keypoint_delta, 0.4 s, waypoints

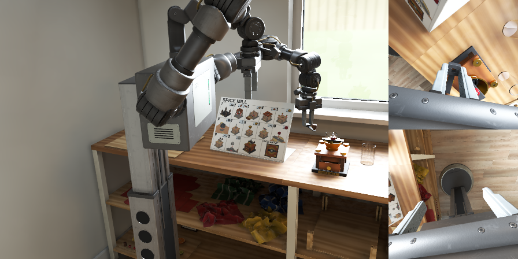R 178 287 1201, 0 100 0, -32 0 -95, 110. L 496 549 1591, -1 100 0, 99 1 16, 21. Base. Camera 755, -2 33 95, 100 6 0

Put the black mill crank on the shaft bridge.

R500500499500501500500501500 L570491467475499507526500494 B500500500
